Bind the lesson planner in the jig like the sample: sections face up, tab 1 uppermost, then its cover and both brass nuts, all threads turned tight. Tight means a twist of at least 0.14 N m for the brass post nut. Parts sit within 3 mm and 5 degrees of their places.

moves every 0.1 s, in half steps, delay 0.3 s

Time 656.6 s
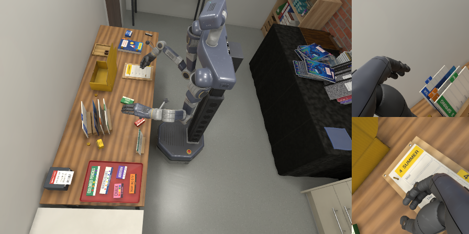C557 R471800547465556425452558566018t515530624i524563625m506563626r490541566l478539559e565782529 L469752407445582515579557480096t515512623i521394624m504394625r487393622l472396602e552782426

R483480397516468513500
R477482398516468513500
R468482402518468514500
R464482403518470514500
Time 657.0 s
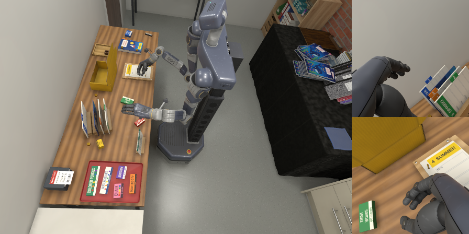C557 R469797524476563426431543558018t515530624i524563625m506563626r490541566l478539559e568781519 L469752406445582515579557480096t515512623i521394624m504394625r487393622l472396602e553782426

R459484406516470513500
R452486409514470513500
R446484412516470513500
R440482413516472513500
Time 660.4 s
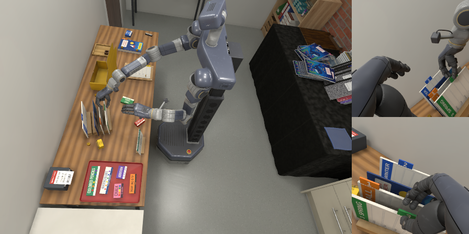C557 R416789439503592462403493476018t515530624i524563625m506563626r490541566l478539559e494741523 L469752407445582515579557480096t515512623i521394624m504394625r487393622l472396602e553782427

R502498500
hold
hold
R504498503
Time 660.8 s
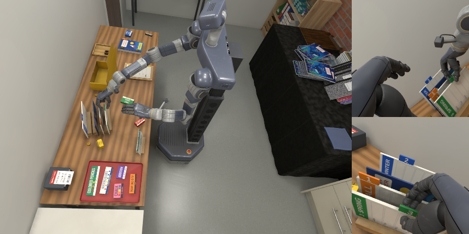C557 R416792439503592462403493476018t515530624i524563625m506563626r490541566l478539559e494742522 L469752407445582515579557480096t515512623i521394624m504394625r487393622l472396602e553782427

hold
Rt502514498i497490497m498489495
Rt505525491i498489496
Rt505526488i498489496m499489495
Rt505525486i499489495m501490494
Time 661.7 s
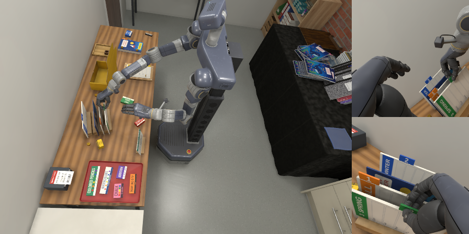C557 R416793439503592462403493476000t517543621i522556623m505556622r490541566l478539559e494742522 L469752407445582515579557480096t515512623i521394624m504394625r487393622l472396602e553782427

Rm499491496
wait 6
R504478503
R504456503
R502442502
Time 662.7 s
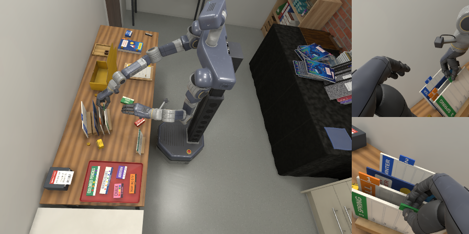C557 R416792439502592462403493476000t517543620i522556623m505557622r490541566l478539559e494742522 L469752407445582515579557480096t515512623i521394624m504394625r487393622l472396602e553782427

R503438505
R504422503
R502406500e484460509
R500394502e480450506
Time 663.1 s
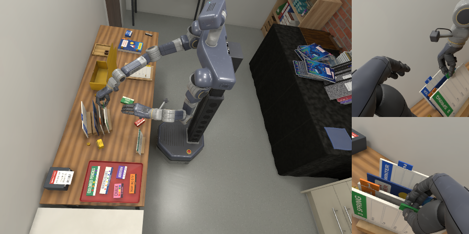C557 R416785439502592462403493476000t517544620i522556623m505557622r490541566l478539559e493740524 L469752407445582515579557480096t515512623i521394624m504394625r487393622l472396602e553782427

R504394503e483452503
R514400513495506495500e487464514
R527416528490512490500e494482533
R547458550483520482500e505518560
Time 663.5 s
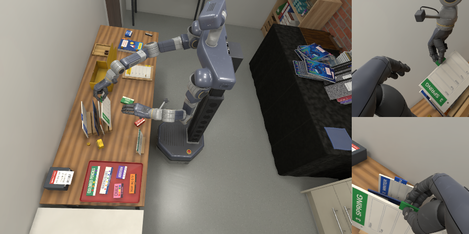C557 R416766439502592462403493477000t518545620i522558624m505556622r490541566l478539559e490732526 L469752407445582515579557480096t515512623i521394624m504394625r487393622l472396602e553782427

R566500570478528475500e517550579
R574522580475534471500e533570584
R578522580473534470500e544574578
R578524578471534470500e555576572
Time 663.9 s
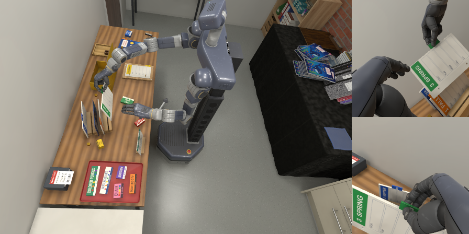C557 R421750444505589455401498486000t518545620i522558624m505556622r490541566l478539559e488729534 L469752407445582515579557480096t515512623i521394624m504394625r487393622l472396602e553782427

R576526578473534470500e565576564
R572528581475534471500e575574555
R565530586475532473500e585572547
R554534588476528475500e594570539
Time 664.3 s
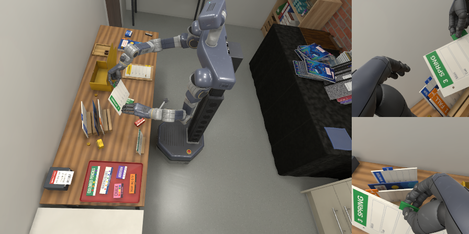C557 R438754461509577436402519509000t518545620i522558624m505556622r490541566l478539559e498745551 L469752407445582515579557480096t515512623i521394624m504394625r487393622l472396602e553783426

R546538590476526475500e599564527
R539540595478526475500e601558518
R532542596480524478500e601552505
R526542597481522480500e593544496
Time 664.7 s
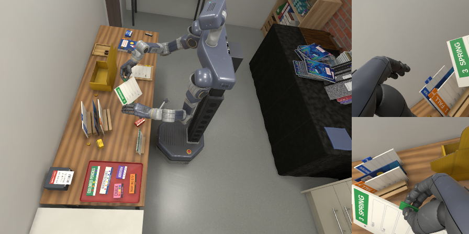C557 R451760479505562422412540527000t518545620i522558624m505556622r490541566l478539559e516761562 L469752407445582515579557480096t515512623i521394624m504394625r487393622l472396602e553782427

R520542598483522482500e582536487
R516544597483520482500e571526483
R513544598483518482500
R513544598485520483500
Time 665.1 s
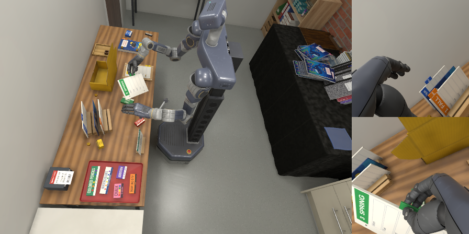C557 R457769500498549413426558534000t518545620i522558624m505556622r490541566l478539559e538773563 L469752407445582515579557480096t515512623i521394624m504394625r487393622l472396602e553782426

R514544596485520483500
R514544596485520483500
R513542598485520483500
R513542598485520483500e514498513
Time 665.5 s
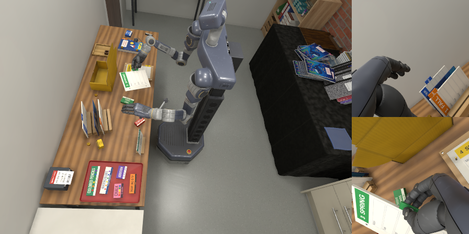C557 R460778521489538408440571537000t518545620i522558624m505556622r490541566l478539559e551778559 L469752407445582515579557480096t515512623i521394624m504394625r487393622l472396602e553782426

R513542598483520482500e508494520
R514544596483520482500e504492523
R514542596485520485500e501488529
R514542596485520483500
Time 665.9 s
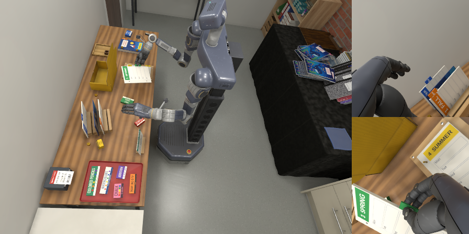C557 R462788543479529407456582536000t518545620i522558624m505556622r490541566l478539559e556778558 L469752407445582515579557480096t515512623i521394624m504394625r487393622l472396602e553782426

R514542596485520483500
R513540592487520485500
R512536586487518485500
R510528565490514488500
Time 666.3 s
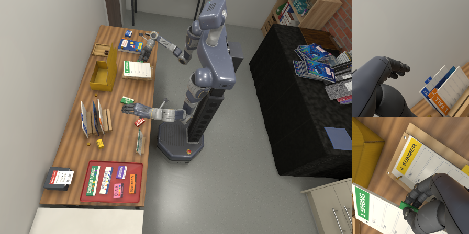C557 R465797564468521407472591530000t518545620i522558624m505556622r490541566l478539559e556776564 L469751407445582515579557480096t515512623i521394624m504394625r487393622l472396602e553782426

R508518542493510493500
R504508519
hold
hold
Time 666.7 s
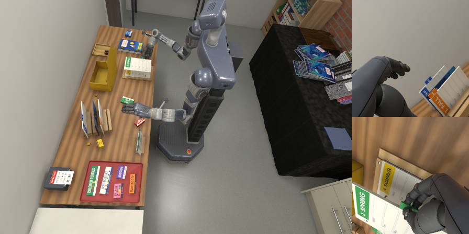C557 R467805583458516410486596523000t518545620i522558624m505556622r490541566l478539559e553772572 L469751407445582515579557480096t515512623i521394624m504394625r487393622l472396602e553782426

hold
hold
hold
R501498496
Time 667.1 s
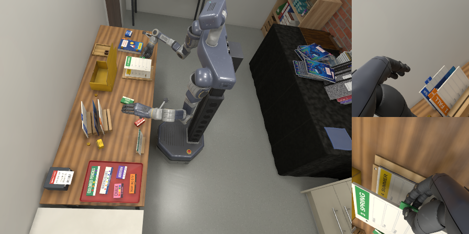C557 R467806586457515411488597522000t518545620i522558624m505556622r490541566l478539559e552771573 L469751407445582515579557480096t515512623i521394624m504394625r487393622l472396602e553782426

hold
R501498496
hold
hold
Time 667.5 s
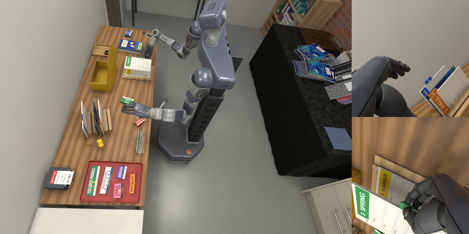C557 R467807585457515411488597523000t518545620i522558624m505556622r490541566l478539559e552771573 L469751407445582515579557480096t515512623i521394624m504394625r487393622l472396602e553782426

hold
R503506496506500499500
R503514496513500498500
R505518497515500497500
R503516494515500497500
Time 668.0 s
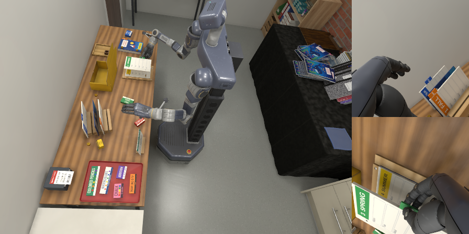C557 R467807585457516411488597523000t518545620i522558624m505556622r490541566l478539559e552771573 L469751407445582515579557480096t515512623i521394624m504394625r487393622l472396602e553782426

R503518496
R502518498e504500503
R502516498500500500500
R502512498
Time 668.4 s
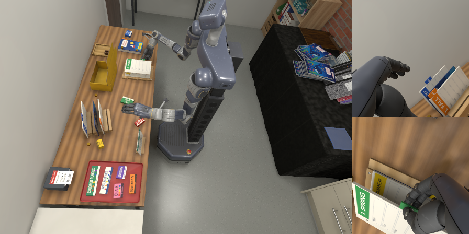C557 R467811585457526413490594533000t518545620i522558624m505556622r490541566l478539559e554772571 L469751407445582515579557480096t515512623i521394624m504394625r487393622l472396602e553782426

R500508498
R499506496
R501504496
R503504494
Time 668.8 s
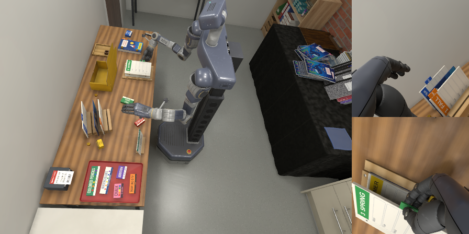C557 R467815585458527414490594534000t518545620i522558624m505556622r490541566l478539559e554773571 L469751407445582515579557480096t515512623i521394624m504394625r487393622l472396602e553782426

R505504497
R504506499
R502510498
R500514498
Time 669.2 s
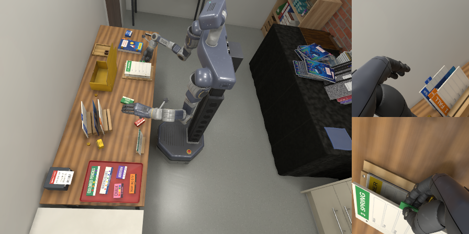C557 R467817584457527414490594534000t518545620i522558624m505556622r490541566l478539559e554773570 L469751407445582515579557480096t515512623i521394624m504394625r487393622l472396602e553782426

R501516496
R503516496
R503510496
hold
